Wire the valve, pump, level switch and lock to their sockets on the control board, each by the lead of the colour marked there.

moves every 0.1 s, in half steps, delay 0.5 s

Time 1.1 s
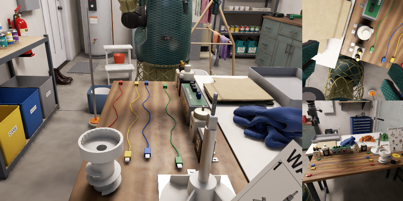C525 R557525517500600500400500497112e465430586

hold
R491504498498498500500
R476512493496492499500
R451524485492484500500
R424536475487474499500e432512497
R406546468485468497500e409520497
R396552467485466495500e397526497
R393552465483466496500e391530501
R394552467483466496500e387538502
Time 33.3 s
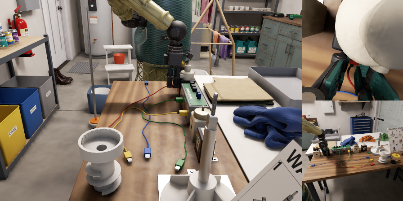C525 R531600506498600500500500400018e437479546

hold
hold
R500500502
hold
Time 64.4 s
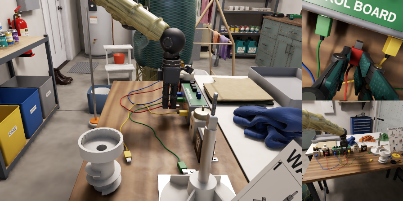C525 R523600453500600500500500400018e432491515

R519500503
R518498501
R520498501e513504494
R522500500500498500500e515506494
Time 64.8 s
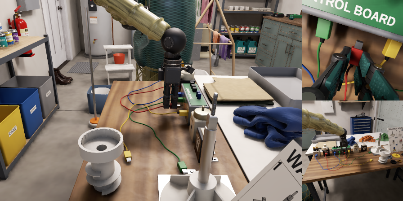C525 R524600454500600500500500400018e433491514

R527498502e517504493
R527498502e517502493
R529500501e515502493
R522500500e507504495
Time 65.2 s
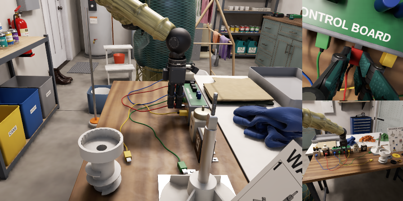C525 R528600454500600500501500400018e437490513

R516500501
R508500501
R504500501
R500500502
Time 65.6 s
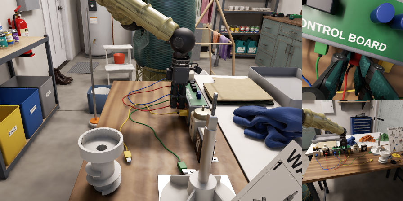C525 R531600454499600500501500400018e440491512

R500498502
R498498502
hold
R498498500
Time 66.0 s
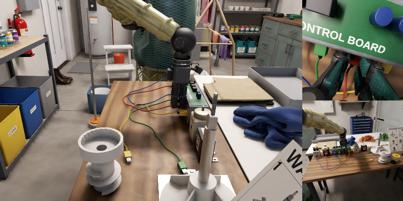C525 R531600454499600500501500400018e440491512

R498498500500500500518
hold
hold
R502500502
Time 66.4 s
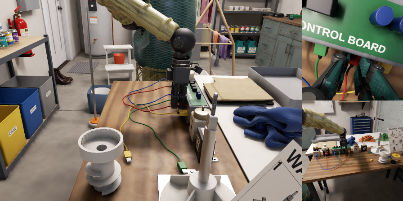C525 R531600454500600500501500400018e439491512

hold
hold
hold
R496490499
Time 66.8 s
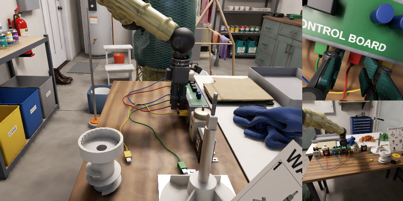C525 R530600454500600500501500400036e439491513

R489480498
R480466487500508500500
R471458472500518500503e483492511
R467458445500532500500e491496506
R463464421500546500500e506498499
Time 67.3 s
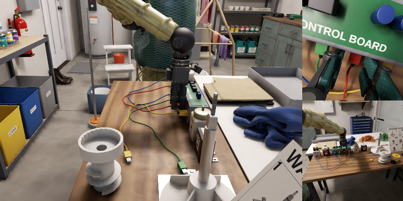C525 R531600454500600500501500400036e439491513

R462468403500558500500e519500493
R465472398500562500500e530506487
R475478397500562500500e545514479
R487482395498564500500e558520472
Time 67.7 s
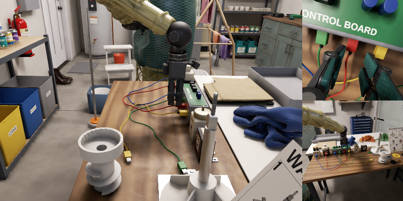C525 R527593451500600500495500400037e436488515

R501488394498564500500e574526468
R511492395498564500500e587536464
R518496396498562500500e596546464
R520498398498558502500e606560465
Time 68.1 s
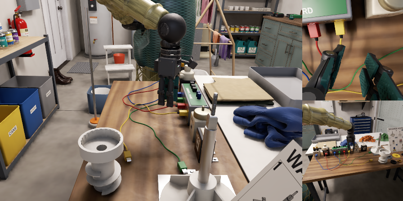C525 R519586432500600501457501410039e439489513

R517500406498548502500
R516500421498538500500
R511500444498526500500
R509500466498516500500
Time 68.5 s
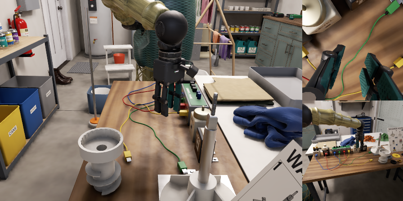C525 R518583409500600501420501439039e454495507

R504502485
hold
hold
hold
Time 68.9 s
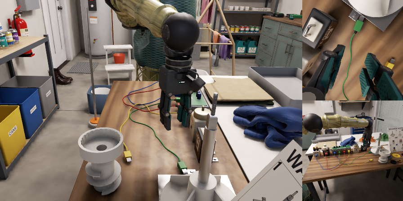C525 R521583389500600501404501472039e476510500

R506506497
R509514492500500500492
R513528490
R516540487500502502490
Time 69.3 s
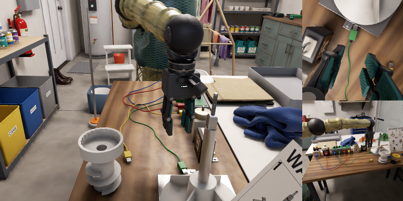C525 R522583385500600501402500479039e484516499

R513550490
R509556494498500500500
R502558498
R498558500
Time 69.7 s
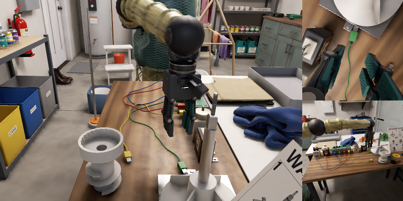C525 R523584384500600500402500478039e486518498

R500554500
R502544500
R500528500500500500500
R500516500
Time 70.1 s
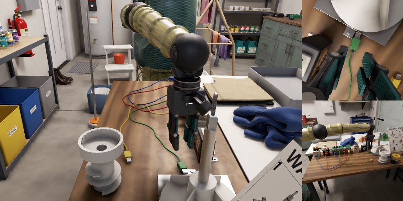C525 R525594382500600500402500479029e492527498

hold
hold
R500498500500500500471
hold
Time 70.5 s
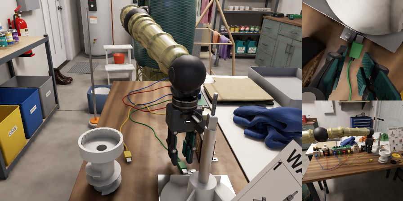C525 R525606382500600500402500479029e492533497

hold
hold
hold
hold
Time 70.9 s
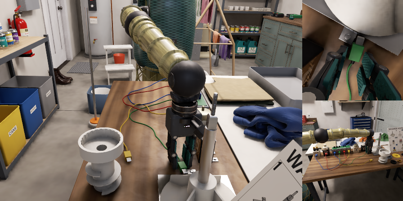C525 R525608382500600500402500479029e493535497

R498488500
R494476503500498500500
R489460510500490500500
R485456519500480500500e441438501
R485460533500462500500e422426506
R488474549500444500500e412426508
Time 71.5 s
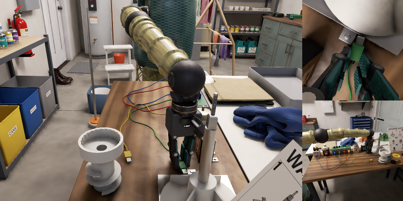C525 R525608382500600500402500479018e493535497

R489482558500434500500
R489486560502432500500
R487488561502430500500
R489490558502430500500
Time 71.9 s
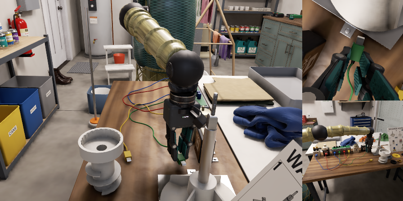C525 R523601384499600500404499472018e486526497

R487490561502430500500e432470519
R489490560502432500500e436480516
R493494556502436500500e444484517
R497500547502444502500e459490513
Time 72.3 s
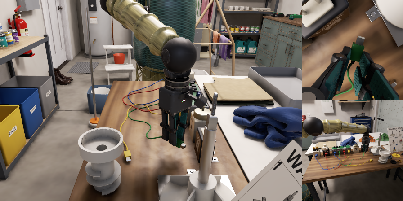C525 R520597395499600499426499433018e468511500

R509514533500462502500
R519524519500478500500
R519526507
R514518502
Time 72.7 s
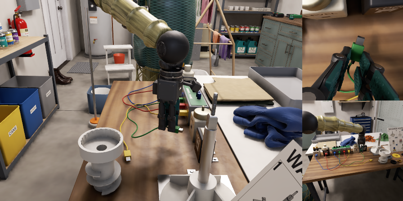C525 R518595408500600499469499405018e453503504

R508508501
hold
hold
hold
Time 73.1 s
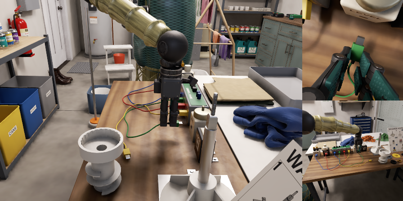C525 R519597416500600499499499400018e448502505

R508500501
R514500502500498500500
R521498503
R521498503
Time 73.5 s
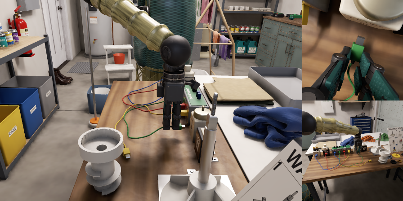C525 R521600416500600500500500400018e450503505

R518498501
R518500499
R520500499
R522498500
R525498502
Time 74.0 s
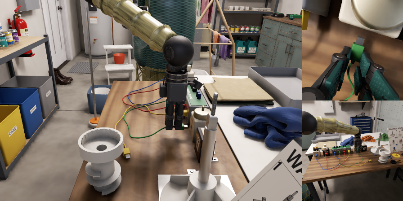C525 R524600416500600500501500400018e451503504

R527498502e513510494
R524500500e510510496
R522500500
R516500501
